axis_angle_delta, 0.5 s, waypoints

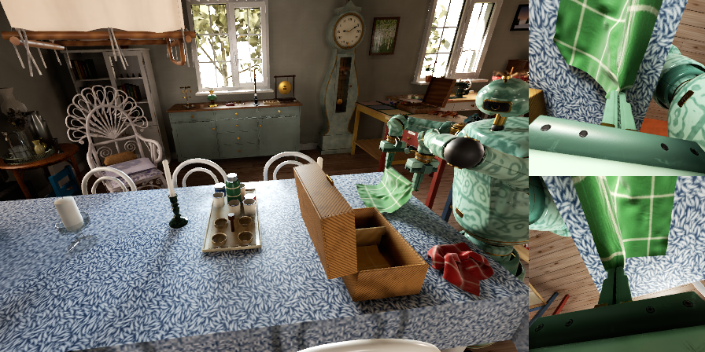R 433 -217 144, 2 0 -100, 98 20 2, 2. L 383 23 146, 3 0 -100, -98 -21 -3, 2. Base. Camera 857 1073 683, 16 -88 -44, -99 -17 -3

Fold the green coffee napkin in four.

right position: 2.7 1.7 6.5; rotation: 0.16 -0.73 0.67 5.1; gripper: 0.3
left position: 1.8 1.6 6.6; rotation: 0.19 -0.90 0.39 4.4; gripper: 0.0
